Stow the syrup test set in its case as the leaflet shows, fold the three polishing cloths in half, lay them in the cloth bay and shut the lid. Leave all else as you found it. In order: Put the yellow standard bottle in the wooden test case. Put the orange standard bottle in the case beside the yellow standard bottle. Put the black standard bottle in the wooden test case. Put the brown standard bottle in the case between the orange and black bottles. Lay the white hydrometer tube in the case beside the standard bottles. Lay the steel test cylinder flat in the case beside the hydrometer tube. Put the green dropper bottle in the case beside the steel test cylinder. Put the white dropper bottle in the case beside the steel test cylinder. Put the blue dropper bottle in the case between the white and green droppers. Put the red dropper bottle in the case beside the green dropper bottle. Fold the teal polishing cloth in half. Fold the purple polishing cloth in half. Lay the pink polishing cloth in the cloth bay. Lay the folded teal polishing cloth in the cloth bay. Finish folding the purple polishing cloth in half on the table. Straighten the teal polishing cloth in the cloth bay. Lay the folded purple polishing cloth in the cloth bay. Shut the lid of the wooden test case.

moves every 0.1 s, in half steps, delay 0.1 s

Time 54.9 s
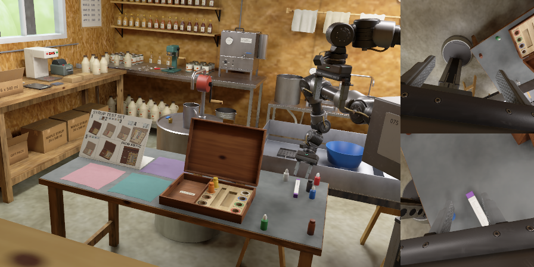C518 R644699698469582452416500554051e647583721 L609566552500600500462500593110e682510528

R574508547500472500500
R560514538500478500500
R544522528500484500500
R528530516500490500500
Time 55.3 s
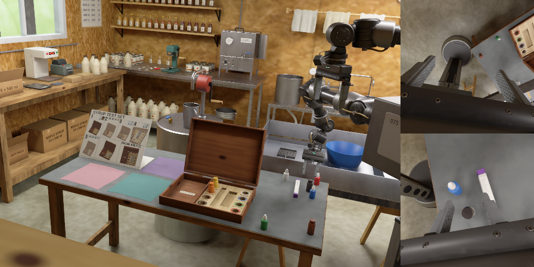C518 R658701707478582447408500538051e647590722 L609566552500600500462500593110e682510528

R514534508500494500500
R506538504
R502538502
R500540500
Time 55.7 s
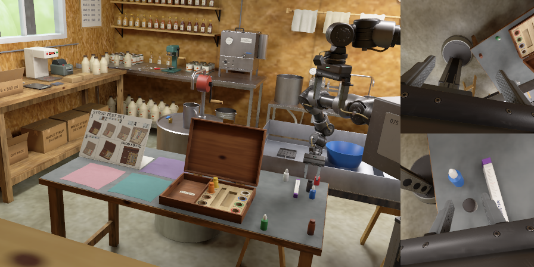C518 R661708709480582446406500534051e648600722 L609566552500600500462500593110e682510528

R498538498
R500532498
R500526500
R500518500
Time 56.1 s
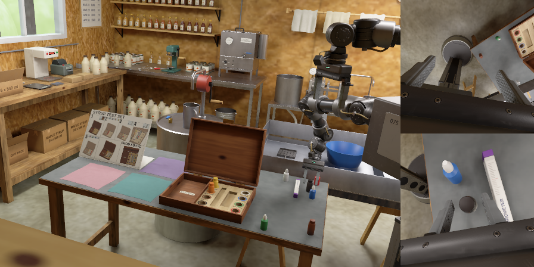C518 R661715708480582446406500534051e649607721 L609566552500600500462500593110e682510528

R500512500
hold
R502502500
hold
